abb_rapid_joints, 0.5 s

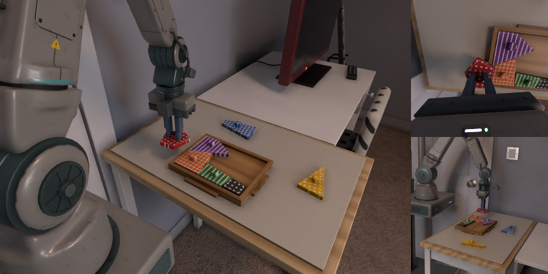R joints -8 24 0 128 1 27 4, 441 60 83, 0 1 -100, 8 -100 -1, 18. Torso joints 481. Camera -45 -314 501, 71 40 -58, 49 -87 0
MoveAbsJ [-8.4,24.2,0.3,128.4,0.6,27.4,3.7], vmax, fine, tool0;
g_MoveTo 18.2;
Set_torso [481.3];

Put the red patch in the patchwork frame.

MoveAbsJ [-7.9,25.1,-12.3,127.4,11.1,28.5,29.6], vmax, fine, tool0;
g_MoveTo 12.4;
